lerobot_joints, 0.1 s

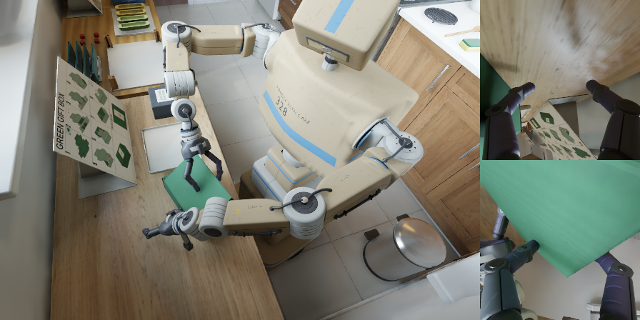R joints 99 26 -94 100 -48 10 -16, 424 -11 873, 6 63 -77, -99 -5 -11, 63, tips 0 -38 146, 0 42 147. L joints 89 3 -104 46 -35 15 -29, 604 -7 789, 33 -58 -75, 94 23 23, 74, tips 0 46 146, 0 -45 147. Torso joints 382. Base. Camera 616 365 1608, -37 -44 -82, -83 56 7
{"right_j1.pos": 99.0, "right_j2.pos": 26.0, "right_j3.pos": -94.0, "right_j4.pos": 100.0, "right_j5.pos": -48.3, "right_j6.pos": 10.1, "right_j7.pos": -16.0, "right_grip.pos": 50, "right_thumb_x.pos": 0.0, "right_thumb_y.pos": -37.9, "right_thumb_z.pos": 146.2, "right_index_x.pos": 0.0, "right_index_y.pos": 41.5, "right_index_z.pos": 146.6, "left_j1.pos": 88.8, "left_j2.pos": 3.1, "left_j3.pos": -103.7, "left_j4.pos": 45.9, "left_j5.pos": -35.0, "left_j6.pos": 15.5, "left_j7.pos": -28.9, "left_grip.pos": 59, "left_thumb_x.pos": 0.0, "left_thumb_y.pos": 46.4, "left_thumb_z.pos": 146.0, "left_index_x.pos": 0.0, "left_index_y.pos": -44.7, "left_index_z.pos": 146.7, "t1.pos": 381.7, "forward.pos": 0.0, "left.pos": 0.0, "turn_left.pos": 0.0}

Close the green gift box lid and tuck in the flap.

{"right_j1.pos": 97.6, "right_j2.pos": 26.3, "right_j3.pos": -94.5, "right_j4.pos": 101.4, "right_j5.pos": -47.9, "right_j6.pos": 8.6, "right_j7.pos": -15.7, "right_grip.pos": 38, "right_thumb_x.pos": 0.0, "right_thumb_y.pos": -37.6, "right_thumb_z.pos": 146.3, "right_index_x.pos": 0.0, "right_index_y.pos": 34.4, "right_index_z.pos": 146.6, "left_j1.pos": 88.8, "left_j2.pos": 3.2, "left_j3.pos": -103.6, "left_j4.pos": 46.1, "left_j5.pos": -35.0, "left_j6.pos": 15.3, "left_j7.pos": -28.8, "left_grip.pos": 61, "left_thumb_x.pos": 0.0, "left_thumb_y.pos": 46.3, "left_thumb_z.pos": 146.0, "left_index_x.pos": 0.0, "left_index_y.pos": -46.1, "left_index_z.pos": 146.4, "t1.pos": 381.6, "forward.pos": 0.0, "left.pos": 0.0, "turn_left.pos": 0.0}
